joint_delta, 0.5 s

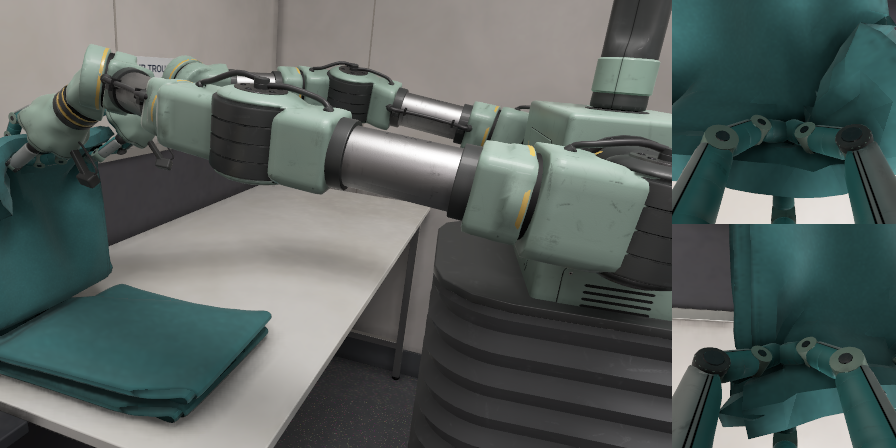R joints 100 9 -104 45 85 -46 -7, 849 -83 1117, 82 14 -56, 13 90 41, 4, tips 0 -8 142, 6 -1 140, -13 9 145. L joints 95 1 -86 31 79 -52 -18, 859 46 1123, 81 -15 -56, -12 90 -41, 3, tips 0 7 142, 5 -1 140, -14 -9 146. Torso joints 371. Base. Camera 224 670 1299, 19 -93 -31, -97 -23 8

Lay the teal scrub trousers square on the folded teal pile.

R504521455567453522580520t500522485i474489479m534479469 L486544475605448495594523t500478484i475512478m536521468
